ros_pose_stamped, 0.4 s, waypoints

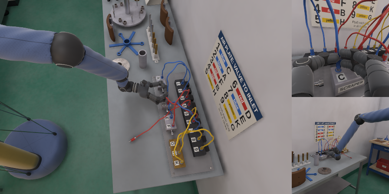R 294 -1166 85, -6 -100 -3, -100 6 0, 0, tips 0 -14 159, 15 5 161, -15 11 160. Base. Camera -246 -1127 1041, 46 8 -88, 14 -99 -1
pose: {position: {x: 0.2943, y: -1.1657, z: 0.0854}, orientation: {x: 0.491, y: -0.525, z: 0.477, w: 0.506}}
gripper: {position: 0.0000}
thumb: {thumb_x: 0.0000, thumb_y: -0.0143, thumb_z: 0.1588}
index: {index_x: 0.0152, index_y: 0.0052, index_z: 0.1606}
middle: {middle_x: -0.0152, middle_y: 0.0110, middle_z: 0.1597}
base: {forward: 0.0000, left: 0.0000, turn_left: 0.000}

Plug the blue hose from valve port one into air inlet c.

pose: {position: {x: 0.2947, y: -1.1636, z: 0.0926}, orientation: {x: 0.492, y: -0.525, z: 0.476, w: 0.506}}
thumb: {thumb_x: 0.0000, thumb_y: -0.0049, thumb_z: 0.1532}
index: {index_x: 0.0152, index_y: -0.0035, index_z: 0.1555}
middle: {middle_x: -0.0152, middle_y: 0.0050, middle_z: 0.1567}
